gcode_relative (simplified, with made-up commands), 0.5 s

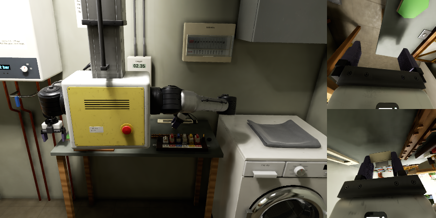R 505 -319 52, 2 50 -87, -100 5 0, 46. L 326 394 55, 0 0 -100, 0 -100 0, 94. Base. Camera -829 -147 698, 93 -7 -37, -6 -100 2

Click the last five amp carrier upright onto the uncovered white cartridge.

T1 G91 G1 X-3.7 Y19.7 Z-4.7 A20.6 B-1.2 C-0.2 S35.9
